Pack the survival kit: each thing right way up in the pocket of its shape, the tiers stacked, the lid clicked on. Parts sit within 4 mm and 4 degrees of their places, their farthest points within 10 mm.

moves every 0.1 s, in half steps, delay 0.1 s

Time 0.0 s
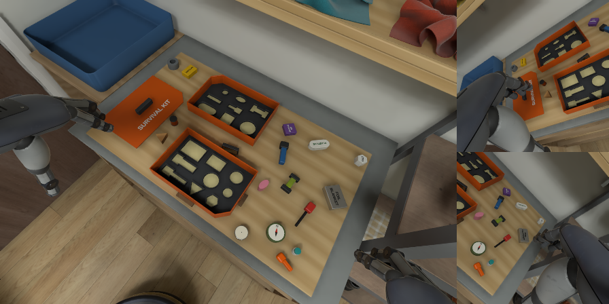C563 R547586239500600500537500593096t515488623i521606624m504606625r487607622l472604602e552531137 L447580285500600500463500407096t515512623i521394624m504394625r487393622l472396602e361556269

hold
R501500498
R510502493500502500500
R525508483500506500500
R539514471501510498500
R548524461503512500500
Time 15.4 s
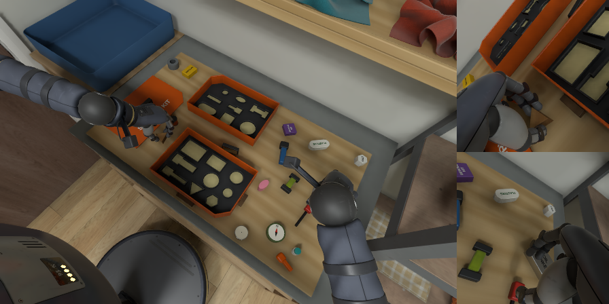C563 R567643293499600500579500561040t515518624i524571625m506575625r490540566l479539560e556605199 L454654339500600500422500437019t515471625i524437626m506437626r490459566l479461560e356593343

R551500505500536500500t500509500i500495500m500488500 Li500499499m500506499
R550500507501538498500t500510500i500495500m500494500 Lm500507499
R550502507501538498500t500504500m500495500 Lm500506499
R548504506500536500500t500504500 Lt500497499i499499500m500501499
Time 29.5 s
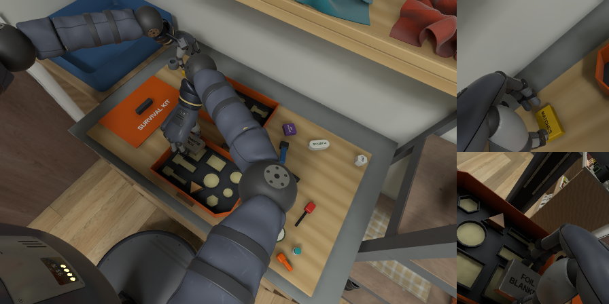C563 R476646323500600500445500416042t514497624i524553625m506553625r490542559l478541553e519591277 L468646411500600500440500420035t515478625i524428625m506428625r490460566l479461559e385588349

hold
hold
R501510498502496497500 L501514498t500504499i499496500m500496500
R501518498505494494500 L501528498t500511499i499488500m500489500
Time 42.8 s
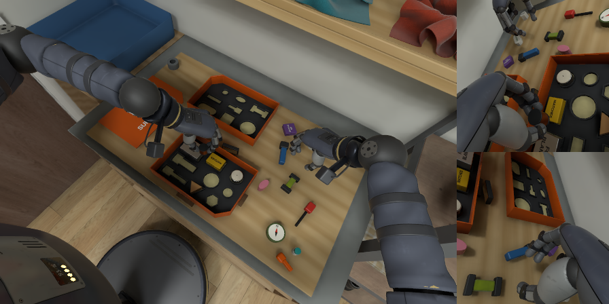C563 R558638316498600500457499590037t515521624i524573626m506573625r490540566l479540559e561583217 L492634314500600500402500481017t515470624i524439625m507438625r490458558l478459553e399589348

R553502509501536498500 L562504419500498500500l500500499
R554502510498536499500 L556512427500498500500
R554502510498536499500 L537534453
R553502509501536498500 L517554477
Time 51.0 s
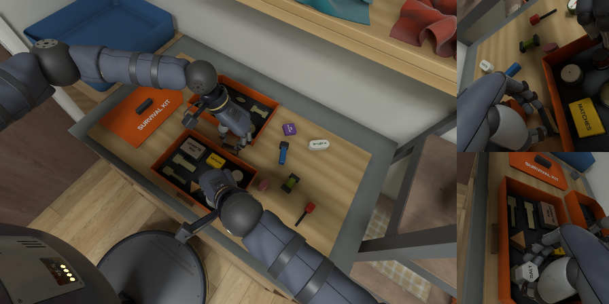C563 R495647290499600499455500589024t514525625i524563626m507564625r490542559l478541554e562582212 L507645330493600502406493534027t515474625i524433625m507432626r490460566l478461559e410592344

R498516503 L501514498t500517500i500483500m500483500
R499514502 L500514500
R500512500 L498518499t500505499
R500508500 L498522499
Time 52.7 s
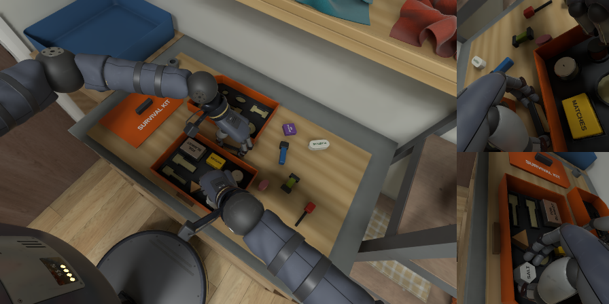C563 R495648290497600498456500590032t514521625i524568626m507569625r490542559l478541554e561582212 L508652330493600502406493534051t514487624i523420625m507422626r490460566l478461559e410596343

R522446507500492500500r500500503 L499496502
R548446513500482500500r500500503l500500502 L500490500t501492499i500504499m500503499r500500497l501499497
R570464519501474498500t500501500 L501474498i499506499m500503499r500500497
R585482523501468498500r500500502l500500502 L500456500l500500498
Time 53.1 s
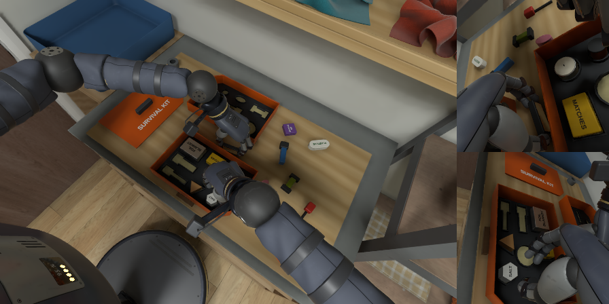C563 R502637292497600498447500585033t515523625i524570626m507570625r490541563l478541556e562576208 L507651330493600502406493534048t515484624i524421625m507423625r491460563l479460557e410595344

R589492524501466498500r500500502 L502434501r500500497l500500498e500460510
R590494526501464498500 L498420506
R591494525501464498500r500499501l500499501e500502520 L490428530500504500500m500502500r500499498l500499498
R589494524501466498500r500499501 L481450560500508500500
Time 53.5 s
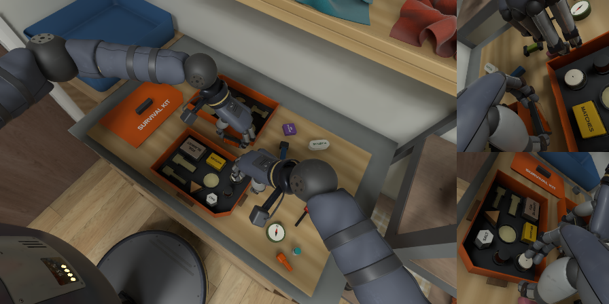C563 R522635298499600499427500569032t515523625i524570626m507570625r490541565l478541558e562576209 L507636331493600503407493535048t515485624i524421625m507423625r491460560l479460554e409587346

R584498524501466498500 L474474583500510500500
R575502523501470498500l501499501 L470492595500510500500r499499499l500500498
R555510516501478498500 L470498597499510502500
R533516509501488498500 L470498597499512502500
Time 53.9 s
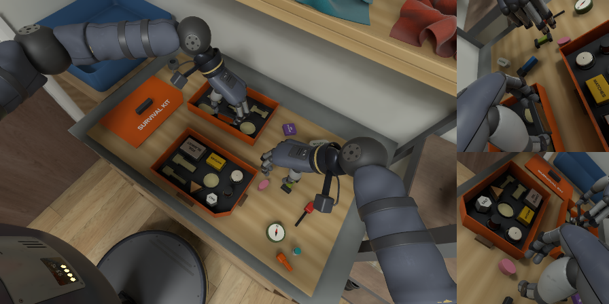C563 R540635303499600499413500550032t515523625i524570626m507570625r490540566l478539559e561578217 L501631350494600503409493541048t515485624i524421625m506423625r490459558l479459553e406586347

R513510502501494498500 L470496595500512500500r500499499
R504502501 L471498593503510500500
R500500500 L473508587503510500500
L477522572502510501500
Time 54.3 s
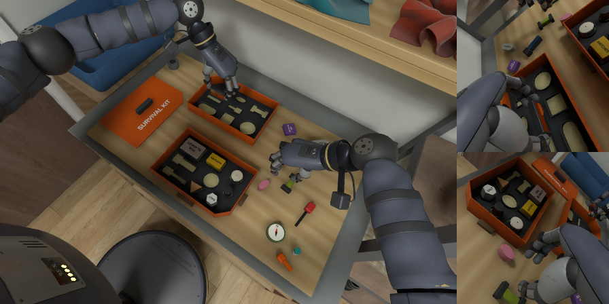C563 R543637303500600500411500546032t515523625i524570626m507570625r490540566l479539559e561579218 L495631371494600503413493549048t515485624i524421625m506423625r490458557l478459552e411585345

L488546541
L498560513
L499554502e506520495
L497538500e501510498
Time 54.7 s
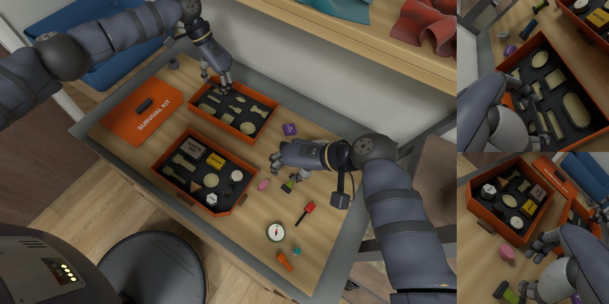C563 R543637303500600500411500546032t515523625i524570626m507570625r490540566l479539559e561579218 L493641378494600504415493552048t515485624i524421625m506423625r490458557l478459552e416589343

L498520499
L500506500
hold
hold
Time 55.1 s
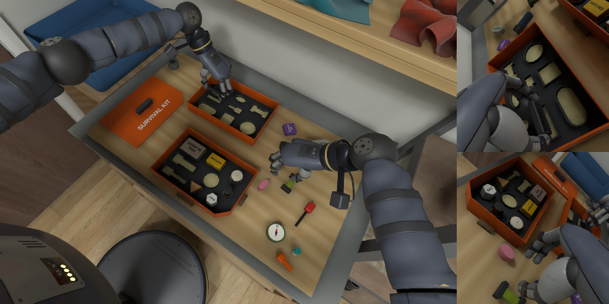C563 R543637303500600500411500546032t515523625i524570626m507570625r490540566l479539559e561579218 L492645378494600504415492552048t515485624i524421625m506423625r490458557l478459552e416589343

L500508500500496497500
L499516502500494497500
L499518502
L500514500
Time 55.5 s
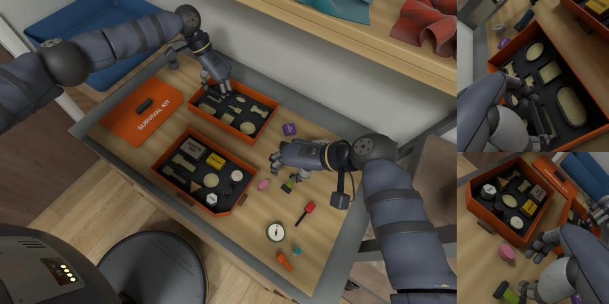C563 R543637303500600500411500546032t515523625i524570626m507570625r490540566l479539559e561579218 L492647379495600504413493550048t515485624i524421625m506423625r490458557l478459552e415591343

L501510498
L500508500
hold
Lt500493499
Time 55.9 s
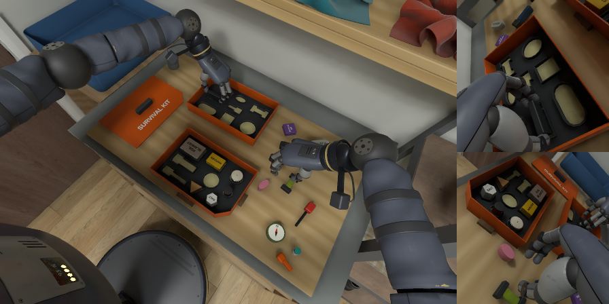C563 R543637303500600500411500546032t515523625i524570626m507570625r490540566l479539559e561579218 L492650379495600504413493550048t515485624i524421625m506423625r490458557l478459552e416592342

hold
hold
R505508496500512500500t500498500i499502500m500502500 L500500500t500496500i500503500m500501500
R510516490500526500500 Lt501500500i500500501m500501500
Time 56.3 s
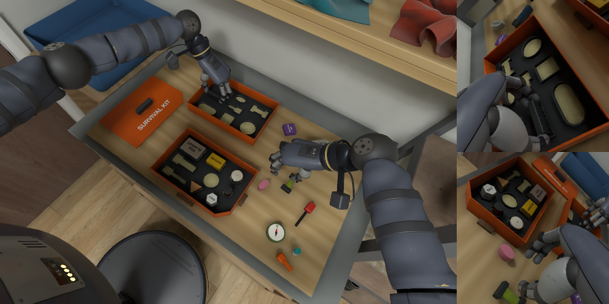C563 R543637303500600500412500547032t515523625i524571626m507570625r490540566l479539559e561579217 L492650379495600504413494550048t514485624i524421625m506423625r490458557l478459552e416592342

R512518487500534500500m500502500 Lt501502500i500498500m500498500
R514518488500536500500 L501498498t501503500i500497500m500497500
R514514488500538500500e502494464 L500490500t500503500m500496500
R514510488500538500500e501490461 L500482500
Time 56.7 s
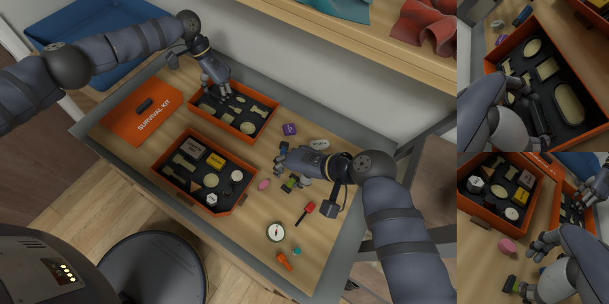C563 R546641301500600500427500568036t514521625i523572626m507572625r490540566l479539559e562579208 L493649379495600504413493550053t515487624i524418625m506421625r490458557l478459552e416591342

R514506488501538498500e500492466 L498466499m500498500r500501502l500501502
R515506486500538500500e499494467 L496454502498498499500r500501504l500501505
R515502486500536500500 L481448516498490499500m500499500
R514504488500536500500 L466452529498480499500
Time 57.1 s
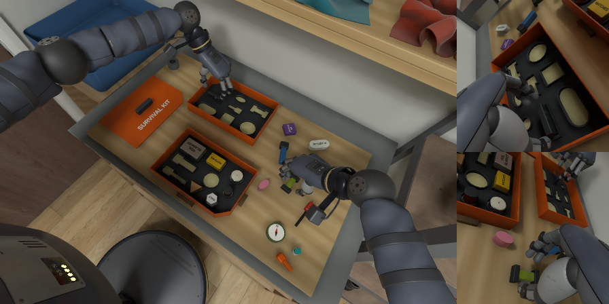C563 R549643298500600500450500587036t514521625i523572626m507572625r490540566l479539559e562578201 L492641379495600503413494548056t515489624i524418625m507419625r490459560l478460555e412588344

R513502489500538500500 L451468543500472497500r500500502l500500502
R513500489501538498500 L443486550498468496500r500500502
R514500488501538498500 L441494553498466496500r500500502l501500502
R515500486500538500500 L442496552500466497500r500500502
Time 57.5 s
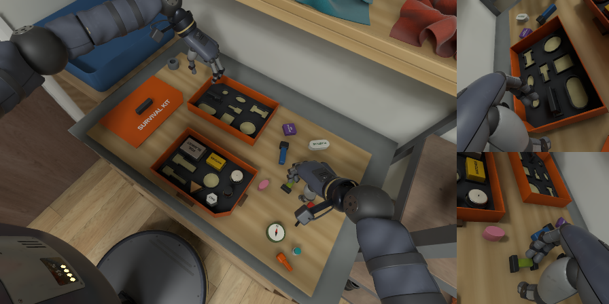C563 R552643296500600500477500597036t514521625i523572626m507572625r490540566l479539559e561577195 L481635389497600501404496528056t515489624i524418625m507418625r490459563l478460557e399587348

R514500488500538500500 L442494552500466497500r500500502e446496510
R516500489500538500500 L442494552500466497500l500500501e450494508
R516498489500538500500 L443498550500466497500r500501501e452494504
R514498488500538500500 L447504548500470497500r500501501
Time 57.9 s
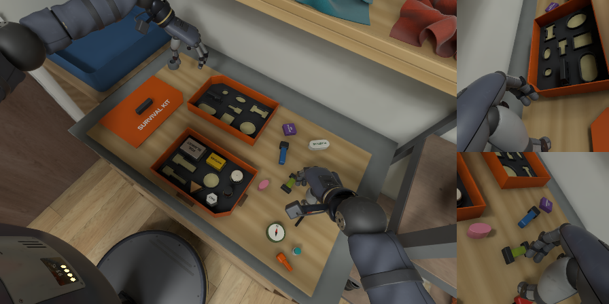C563 R556643293500600500506500600036t514521625i523572626m507572625r490540566l479539559e560576191 L468634400499600500400499502056t515489624i524418625m507418625r490459565l479460559e387586349

R514500488500538500500 L461510536500478497500
R516500489500538500500 L477516521501486498500
R515502486500538500500 L491512508
R515502486500538500500
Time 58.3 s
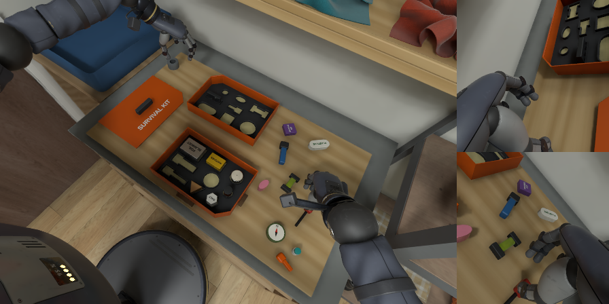C563 R559643290501600500534500594036t514521625i523572626m507572625r490540566l479539559e560577189 L461637407500600500401500487056t515489624i524418625m507418625r490460566l478460559e383588349

R514502488500538500500
R513504489500538500500e502498507
R512510491499532502500e503496510
R510512493500524500500
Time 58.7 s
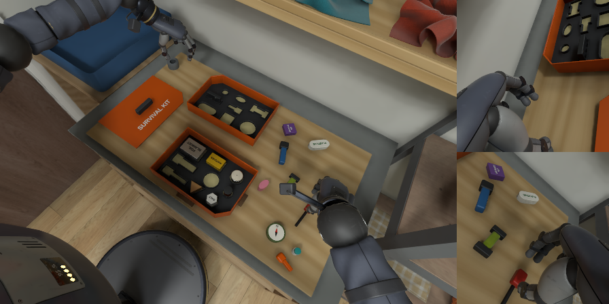C563 R562644288500600500559500580036t514521625i523572626m507572625r490540566l479539559e560577190 L461637407500600500401500487056t515489624i524418625m507418625r490460566l478460559e383588349

R506510495500514500500
L498500499
hold
hold
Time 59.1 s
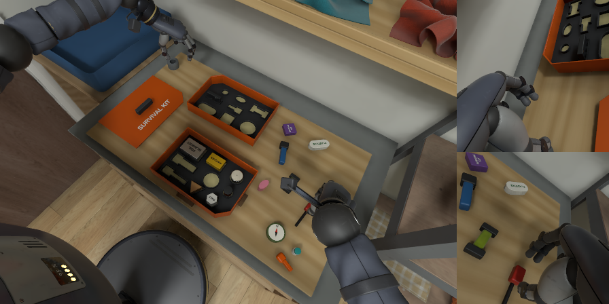C563 R563646287500600500566500575036t514521625i523572626m507572625r490540566l479539559e560577190 L461637407500600500401500487056t515489624i524418625m507418625r490460566l478460559e383588349

R499514502
R498530503
R499534502
R498528499
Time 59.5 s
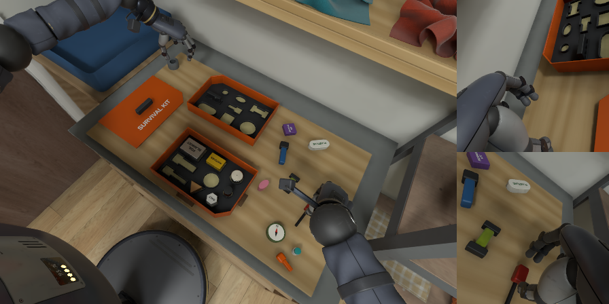C563 R563650287500600500566500575036t514521625i523572626m507572625r490540566l479539559e561579192 L461637407500600500401500487056t515489624i524418625m507418625r490460566l478460559e383588349

R498514499
hold
hold
R502500501t501506500i500494500m500495500
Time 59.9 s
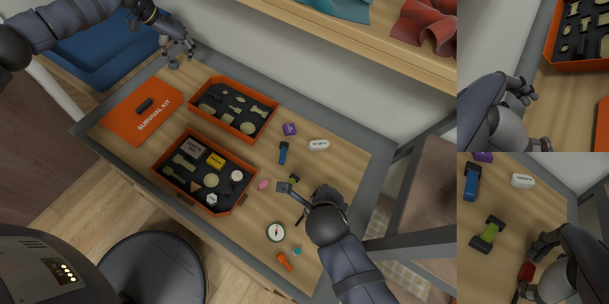C563 R563653287500600500566500575036t514521625i523572626m507572625r490540566l479539559e561579192 L461637407500600500401500487056t515489624i524418625m507418625r490460566l478460559e383588349

R502502501t501507500
R500502500t500507500i500493500m500495500
Rt500506500i500493500m500494500
R500502500t500501499i500498499
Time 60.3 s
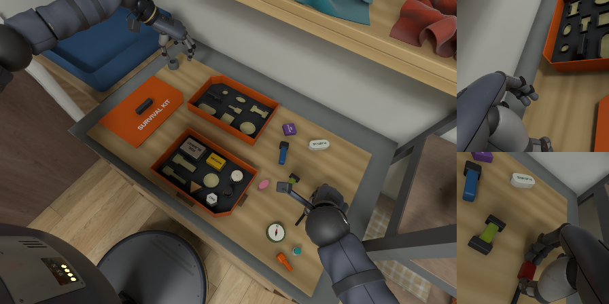C563 R563653287500600500566500575025t515527625i524567626m507567626r490540566l479539559e561580192 L461637407500600500401500487056t515489624i524418625m507418625r490460566l478460559e383588349

Rt500505499i500496499m500498499
Rt501510497i500495498m499498498r500500498l500500498
R498500499t501512497m499498498r500500497l501500497
R498496499m500496498
R500490500i499494499r500500497l501501497
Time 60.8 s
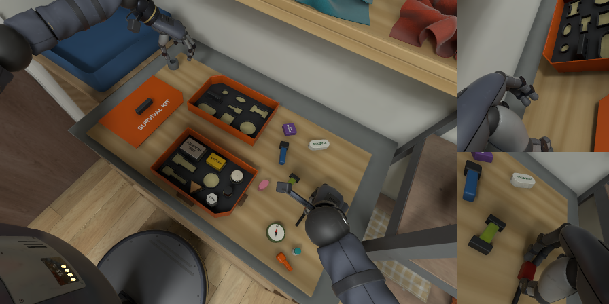C563 R563653287500600500566500575024t515527624i524566626m506567625r490540564l479539557e561580192 L461637407500600500401500487056t515489624i524418625m507418625r490460566l478460559e383588349

R500476500500496500500r500500497
R498466499500492500500l500500498
R497472498500482500500r500500497l500500498
R494484498500470500500
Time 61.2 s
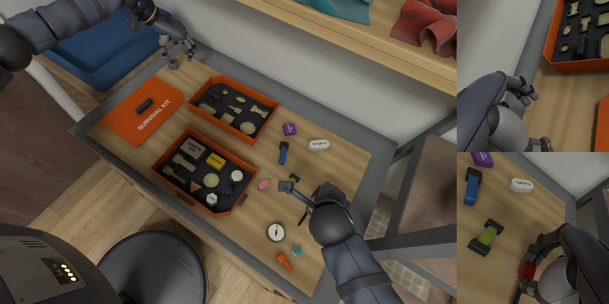C563 R563648287500600500562500578024t515527624i524566626m507567625r491540561l479540554e560578190 L461637407500600500401500487056t515489624i524418625m507418625r490460566l478460559e383588349

R493492500500464500500t502510498m499496499r499500497l500501498
R493496500500464500500
R493498500500464500500
R494498498500466500500r500501499l500501499 L500500500
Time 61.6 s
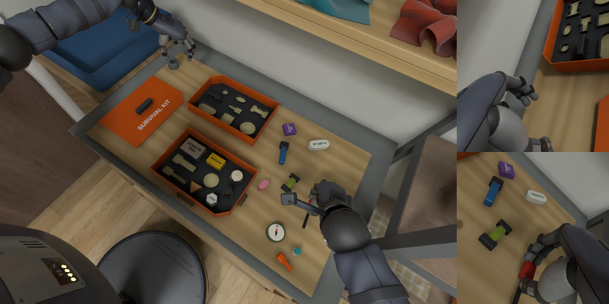C563 R561646287500600500539500592024t515527625i524566626m506567625r490540558l479541552e559577186 L461637407500600500401500487056t515489624i524418625m507418625r490460566l478460559e383588349

R492498497500466500500
R492500497500464500500e501490498
R494502498500464500500i499493498r500501499
R493500500500464500500
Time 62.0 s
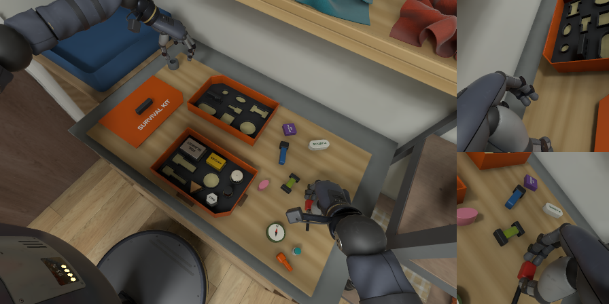C563 R560646286500600500513500599024t515527625i524566626m506567625r490541557l478541551e559576185 L461637407500600500401500487056t515489624i524418625m507418625r490460566l478460559e383588349

R493502500500464500500
R493502500500464500500i499494498r500501499
R494504498500464500500
R494508498500466500500
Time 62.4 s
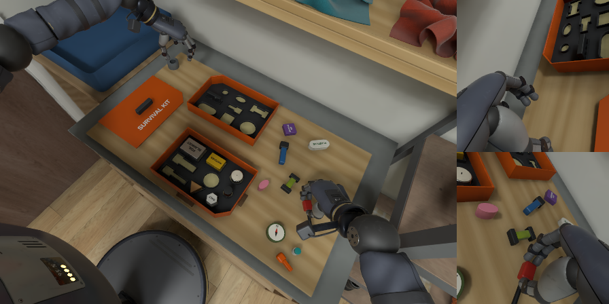C563 R558647286500600500486500599024t515527625i524566626m506566625r490542556l478541551e560576187 L461637407500600500401500487056t515489624i524418625m507418625r490460566l478460559e383588349

R494514498500474500500
R496518499500482500500
R497512500500490500500
R498504499
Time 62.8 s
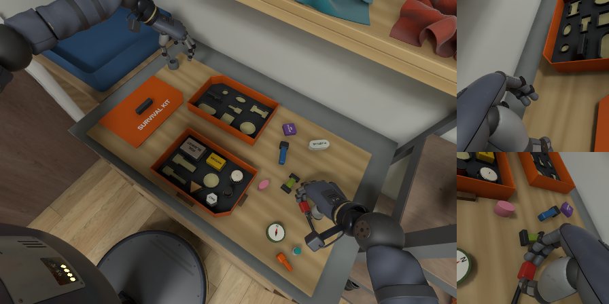C563 R557650286500600500469500595024t515527625i524566626m506566625r490542556l478541551e560578189 L461637407500600500401500487056t515489624i524418625m507418625r490460566l478460559e383588349

hold
hold
R500500500
hold
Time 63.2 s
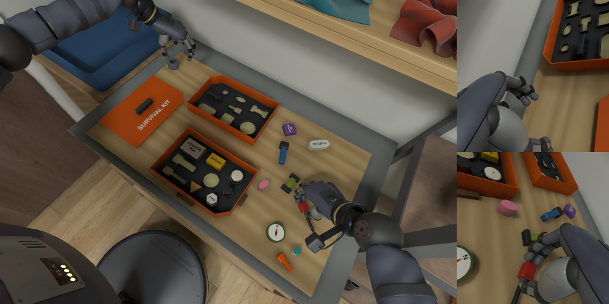C563 R557650286500600500468500595024t515527625i524566626m506566625r490542556l478541551e560578189 L461637407500600500401500487056t515489624i524418625m507418625r490460566l478460559e383588349

R500502500499500502500
R500508497498500503500
R500512497
R500512500
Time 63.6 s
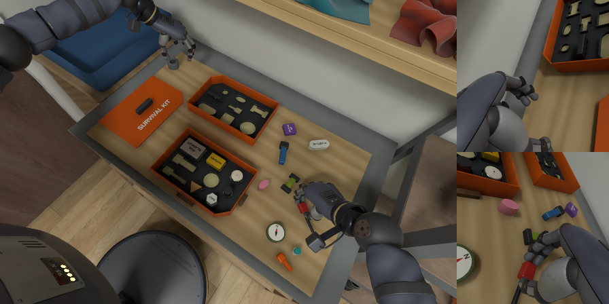C563 R557652286499600499468501595024t515527625i524566626m506566625r490542556l478541551e560578189 L461637407500600500401500487056t515489624i524418625m507418625r490460566l478460559e383588349

R500506500
hold
R498500499
hold
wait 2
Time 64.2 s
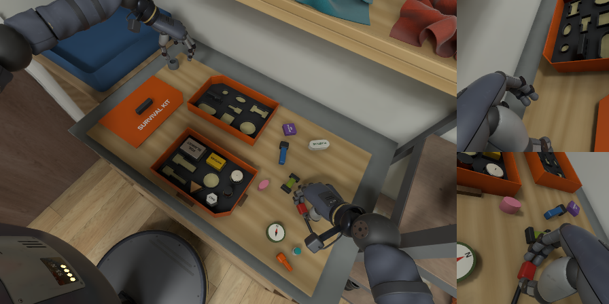C563 R557653286499600499468501595024t515527625i524566626m506566625r490542556l478541551e560578190 L461637407500600500401500487056t515489624i524418625m507418625r490460566l478460559e383588349

R500500500t500508498i499495499m500497499r500501500
R500502500t500503500i500498500m500499500r500501500
R500500500t500499500i500501500m500501500r500499500
R500496500t500498500i500502500m500502500r500499500
R500490500t500497500i500504500m500504500
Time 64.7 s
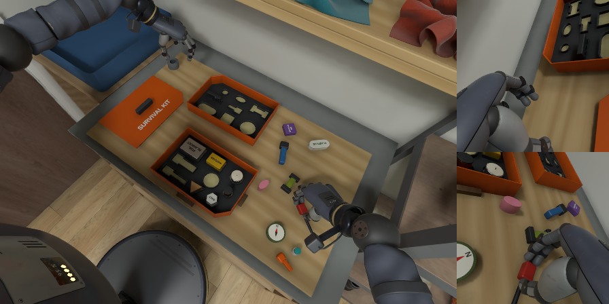C563 R557653286499600499468501595027t515525625i524567626m506568625r490542556l478541551e560578190 L461637407500600500401500487056t515489624i524418625m507418625r490460566l478460559e383588349

R500484500500502500500
R500480500500512500500t500498500m500501500r500500501l500499501
R502480501500522500500r500498503l500499504
R503486500500530500500r500499506l500499503
